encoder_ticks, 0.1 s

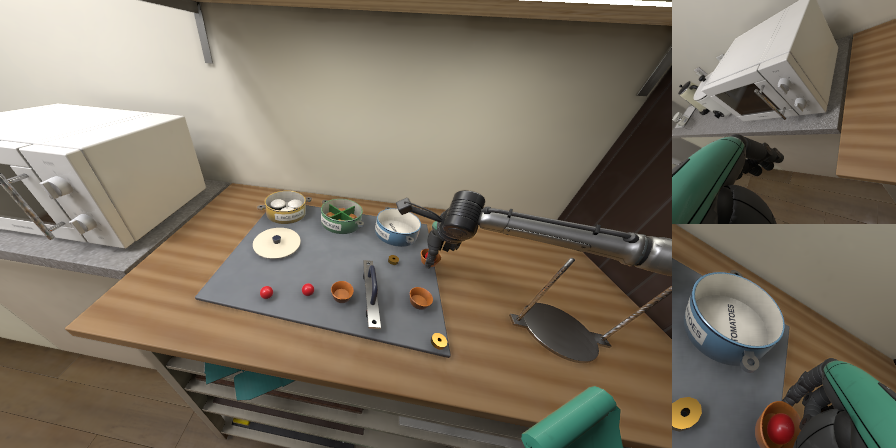R joints 110 89 -113 120 47 -76 87, 457 -437 55, 0 -1 -100, 67 -74 1, 26, tips 15 19 124, 15 77 125, 7 44 67, -10 41 60, -22 41 54. L joints 100 84 -53 124 84 -97 46, 418 331 313, 0 0 -100, -98 -17 0, 96, tips 15 12 123, 21 -106 124, 4 -106 125, -13 -107 122, -28 -104 102. Torso joints 225. Base. Camera 150 -34 461, 74 -32 -59, -36 -93 5
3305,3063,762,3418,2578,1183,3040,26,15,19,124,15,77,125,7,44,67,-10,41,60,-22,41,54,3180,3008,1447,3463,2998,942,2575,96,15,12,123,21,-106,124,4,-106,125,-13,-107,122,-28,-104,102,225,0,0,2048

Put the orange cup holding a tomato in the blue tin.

3336,2998,799,3358,2638,1125,3035,12,16,26,124,16,71,125,7,44,66,-10,41,60,-21,40,55,3179,3008,1446,3462,2997,944,2574,96,15,12,123,21,-106,124,4,-106,125,-13,-107,122,-28,-104,102,226,0,0,2048
